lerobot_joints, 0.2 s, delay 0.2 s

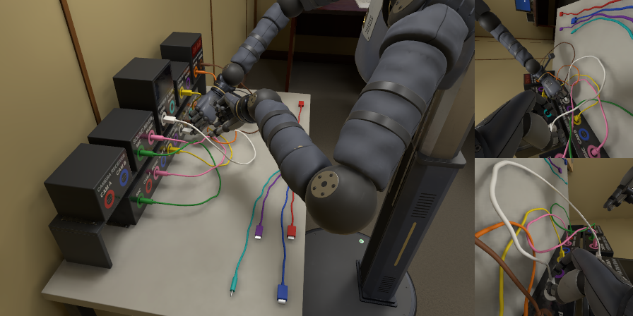R joints 62 34 -107 79 6 0 5, 586 -78 52, 69 10 -71, -14 99 1, 3, tips 15 35 124, 16 60 125, 7 45 62, -10 43 56, -22 42 51. L joints 32 52 -67 126 17 -36 -24, 464 92 179, 75 -1 -66, 0 100 -1, 18, tips 15 -24 124, 16 -70 126, 6 -44 74, -10 -40 66, -21 -39 59. Torso joints 800. Base. Camera 266 829 673, 15 -78 -61, -98 -18 0
{"right_j1.pos": 62.2, "right_j2.pos": 34.4, "right_j3.pos": -106.8, "right_j4.pos": 79.5, "right_j5.pos": 6.4, "right_j6.pos": 0.5, "right_j7.pos": 4.9, "right_grip.pos": 3, "right_thumb_x.pos": 15.3, "right_thumb_y.pos": 34.6, "right_thumb_z.pos": 123.9, "right_index_x.pos": 15.6, "right_index_y.pos": 60.4, "right_index_z.pos": 125.0, "right_middle_x.pos": 6.8, "right_middle_y.pos": 45.4, "right_middle_z.pos": 62.2, "right_ring_x.pos": -10.4, "right_ring_y.pos": 42.7, "right_ring_z.pos": 56.0, "right_little_x.pos": -22.1, "right_little_y.pos": 41.9, "right_little_z.pos": 51.2, "left_j1.pos": 31.9, "left_j2.pos": 52.3, "left_j3.pos": -66.8, "left_j4.pos": 125.6, "left_j5.pos": 16.7, "left_j6.pos": -35.8, "left_j7.pos": -23.7, "left_grip.pos": 18, "left_thumb_x.pos": 14.9, "left_thumb_y.pos": -24.1, "left_thumb_z.pos": 124.2, "left_index_x.pos": 15.5, "left_index_y.pos": -69.8, "left_index_z.pos": 125.9, "left_middle_x.pos": 6.4, "left_middle_y.pos": -43.6, "left_middle_z.pos": 74.2, "left_ring_x.pos": -9.7, "left_ring_y.pos": -40.2, "left_ring_z.pos": 65.9, "left_little_x.pos": -20.9, "left_little_y.pos": -39.1, "left_little_z.pos": 59.1, "t1.pos": 799.8, "forward.pos": 0.0, "left.pos": 0.0, "turn_left.pos": 0.0}

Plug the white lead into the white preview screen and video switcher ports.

{"right_j1.pos": 59.2, "right_j2.pos": 35.4, "right_j3.pos": -102.8, "right_j4.pos": 78.6, "right_j5.pos": 5.6, "right_j6.pos": 1.4, "right_j7.pos": 4.1, "right_grip.pos": 0, "right_thumb_x.pos": 15.7, "right_thumb_y.pos": 43.5, "right_thumb_z.pos": 121.8, "right_index_x.pos": 17.6, "right_index_y.pos": 51.4, "right_index_z.pos": 123.0, "right_middle_x.pos": 6.8, "right_middle_y.pos": 45.4, "right_middle_z.pos": 62.2, "right_ring_x.pos": -10.6, "right_ring_y.pos": 42.9, "right_ring_z.pos": 56.1, "right_little_x.pos": -21.6, "right_little_y.pos": 41.5, "right_little_z.pos": 51.7, "left_j1.pos": 32.1, "left_j2.pos": 52.2, "left_j3.pos": -66.9, "left_j4.pos": 125.3, "left_j5.pos": 16.9, "left_j6.pos": -35.8, "left_j7.pos": -23.8, "left_grip.pos": 18, "left_thumb_x.pos": 15.0, "left_thumb_y.pos": -23.7, "left_thumb_z.pos": 124.2, "left_index_x.pos": 15.4, "left_index_y.pos": -70.1, "left_index_z.pos": 125.8, "left_middle_x.pos": 6.3, "left_middle_y.pos": -43.7, "left_middle_z.pos": 74.4, "left_ring_x.pos": -9.8, "left_ring_y.pos": -40.2, "left_ring_z.pos": 66.0, "left_little_x.pos": -20.6, "left_little_y.pos": -39.1, "left_little_z.pos": 59.2, "t1.pos": 799.8, "forward.pos": 0.1, "left.pos": 0.0, "turn_left.pos": 0.0}
